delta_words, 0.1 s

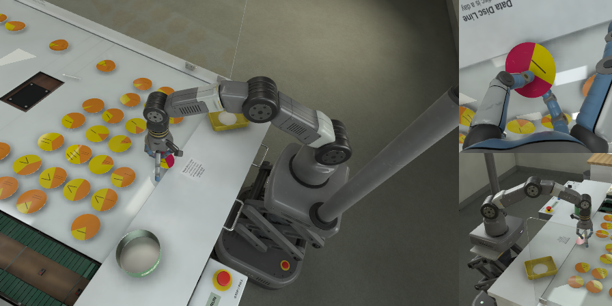R -109 769 505, -2 100 0, -100 -2 -8, 13, tips 0 -12 123, 96 0 108, 0 14 124, -96 0 109. Camera 803, 14 81 57, 99 -17 0

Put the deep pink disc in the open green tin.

R up 3 close 10t500505500i500500500m500494500r500500500
